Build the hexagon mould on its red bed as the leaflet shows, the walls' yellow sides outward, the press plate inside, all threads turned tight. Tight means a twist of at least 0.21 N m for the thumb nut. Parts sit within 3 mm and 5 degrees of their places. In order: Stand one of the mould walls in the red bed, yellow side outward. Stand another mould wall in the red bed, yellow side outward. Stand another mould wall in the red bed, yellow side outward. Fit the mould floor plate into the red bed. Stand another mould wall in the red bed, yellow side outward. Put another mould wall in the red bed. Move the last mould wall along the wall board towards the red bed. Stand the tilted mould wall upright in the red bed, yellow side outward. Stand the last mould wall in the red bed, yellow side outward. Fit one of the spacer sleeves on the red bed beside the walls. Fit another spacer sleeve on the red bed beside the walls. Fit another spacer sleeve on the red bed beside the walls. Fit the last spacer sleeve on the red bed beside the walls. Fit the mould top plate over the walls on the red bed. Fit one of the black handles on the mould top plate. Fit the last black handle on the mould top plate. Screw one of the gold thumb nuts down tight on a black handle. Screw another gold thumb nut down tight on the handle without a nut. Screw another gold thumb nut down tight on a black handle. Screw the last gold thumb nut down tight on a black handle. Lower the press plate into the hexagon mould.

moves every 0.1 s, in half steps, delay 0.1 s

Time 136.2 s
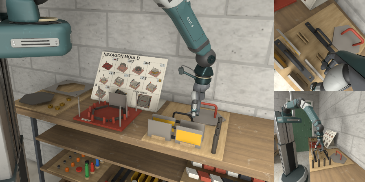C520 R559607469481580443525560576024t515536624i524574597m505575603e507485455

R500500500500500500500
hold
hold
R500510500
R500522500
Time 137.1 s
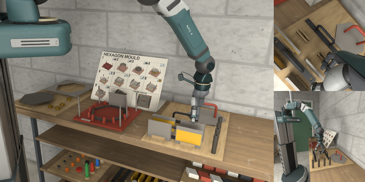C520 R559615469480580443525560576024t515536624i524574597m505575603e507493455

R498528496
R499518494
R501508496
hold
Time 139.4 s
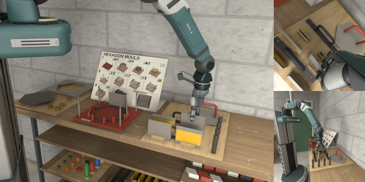C520 R559607468481580443525560576000t521562612i524576597m505577603e507482455

R500432500t502513489
R500448500t501513489
R500464500
R500480500
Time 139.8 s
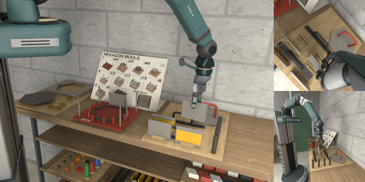C520 R559595468481580443525560576000t521562612i524576597m505577603e506473454

Rt501513489
hold
hold
R496484502
R488470509500498500500
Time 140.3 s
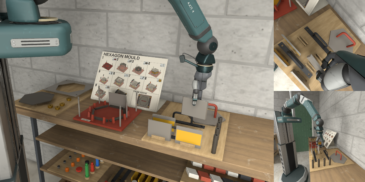C520 R559594468481580443525560576000t521562612i524576597m505577603e506471454

R471464521501492498500
R452472534500484500500
R431482548500478500500
R417492560500476500500
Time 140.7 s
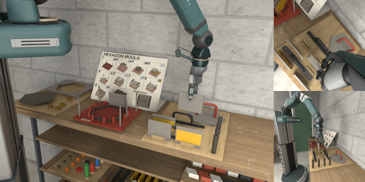C520 R552588473485580442520560577000t521562612i524576597m505577603e501462459

R408498566500472500500
R404498568500472500500
R402498566500472500500
R402498566500472500500
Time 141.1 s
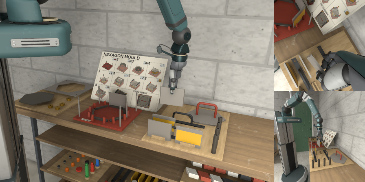C520 R534588487497580440504560580000t521562612i524576597m505577603e493455469

R404498568500470500500
R405498566500470500500
R405498566500472500500
R403498565499472502500
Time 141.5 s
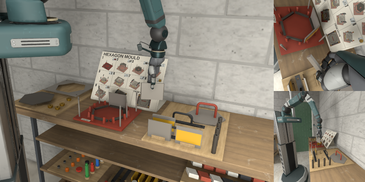C520 R515588500510580441487560579000t521562612i524576597m505577603e482452480

R405498566500472500500
R405498566500472500500
R405498566500472500500
R405498566500472500500
